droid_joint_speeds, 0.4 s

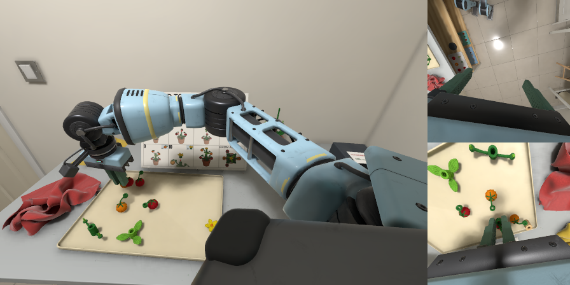R joints 128 38 -97 81 -91 91 -65, 607 -270 89, 5 -12 -99, 95 32 1, 13. L joints 20 138 38 90 139 -104 28, 412 339 411, 0 0 -100, 0 100 0, 110. Torso joints 358. Base. Head -60 32. Camera 176 -78 461, 42 -74 -53, -87 -50 0

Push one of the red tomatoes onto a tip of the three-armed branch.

[0.13, 0.66, 0.04, 0.67, 0.03, 0.18, 0.24, 1.00, 0.00, 0.00, 0.00, 0.00, 0.00, 0.00, 0.00, 0.00, 0.000, 0.000, 0.000, 0.000, 0.00, 0.00]
